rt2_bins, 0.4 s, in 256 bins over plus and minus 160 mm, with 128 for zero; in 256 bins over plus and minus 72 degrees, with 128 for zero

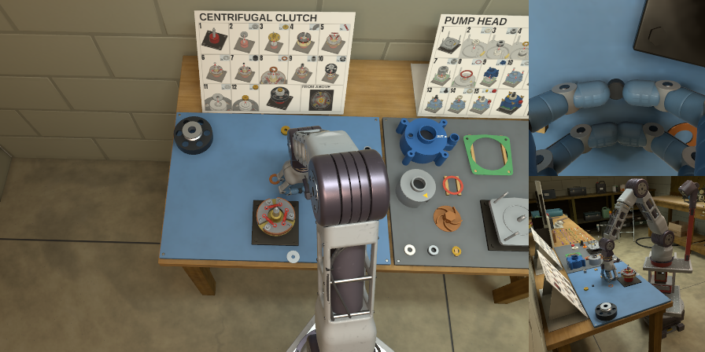R 647 -318 0, 0 0 -100, 60 80 0, 9, tips 18 -12 130, 18 12 130, -18 6 130, -18 -6 130. Base. Camera 400 123 1199, 26 -31 -92, -77 -64 0

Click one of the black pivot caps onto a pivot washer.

0 128 128 133 128 128 128 255 128 129 127 128 126 127 128 127 127 128 129 127 128 128 128
